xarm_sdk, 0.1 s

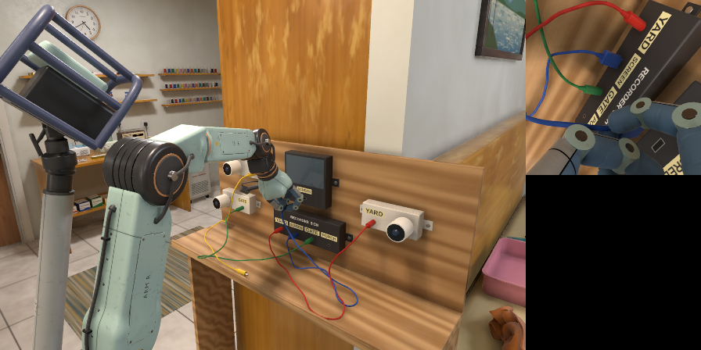R 545 82 1023, 52 -3 -85, 85 1 52, 14, tips 0 28 101, 8 0 129, -8 -1 129. Base. Camera -190 -503 1393, 71 66 -27, 68 -74 -3
arm.set_servo_cartesian([544.7, 82.3, 1022.8, 148.4, 2.0, 89.6])
arm.set_gripper_position(81)
arm.move_thumb(0.0, 28.4, 101.2)
arm.move_index(8.1, -0.2, 128.9)
arm.move_middle(-7.7, -0.8, 128.6)
base.move(0.0, 0.0, 0.0)

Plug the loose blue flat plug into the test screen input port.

arm.set_servo_cartesian([546.5, 81.0, 1026.8, 148.4, 2.0, 89.7])
arm.set_gripper_position(73)
arm.move_thumb(0.0, 28.4, 101.8)
arm.move_index(-6.8, -1.6, 117.6)
arm.move_middle(7.4, -0.1, 118.6)
